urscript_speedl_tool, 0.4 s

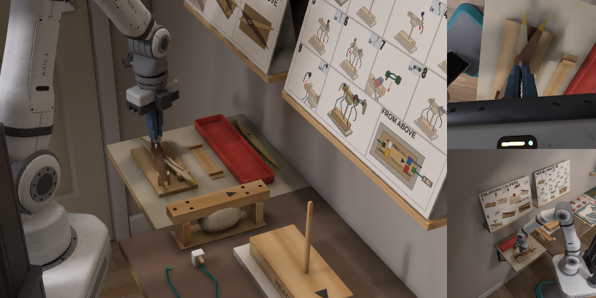R -159 863 1417, 0 100 0, 71 0 71, 3. Base. Camera 1802, 0 54 84, 100 1 0

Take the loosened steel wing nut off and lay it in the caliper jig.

speedl(in_tool([0.013, -0.046, 0.014, 0.02, -0.01, 0.49]), a=5)
rq_move(255)
set_base([0.000, 0.000, 0.000])
